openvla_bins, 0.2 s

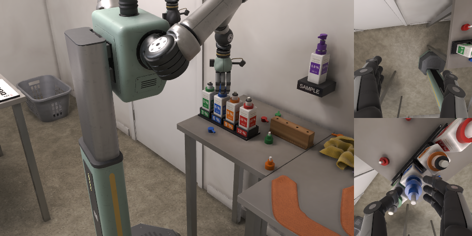R 202 -137 1676, 3 88 48, -6 48 -87, 45, tips 0 -32 145, 23 30 146, 0 30 147, -23 30 146. L -18 -401 1890, 3 88 48, 48 41 -78, 126, tips 0 76 145, 23 -74 147, 0 -74 147, -23 -74 147. Base. Camera 1720, -3 -87 -48

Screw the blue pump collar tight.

127 128 128 127 54 87 90 128 128 128 128 128 128 128 128 128 128 128 128 128 128 128 128 128 128 255 128 128 128 128 128 128 128 128 128 128 128 128 128 128 128
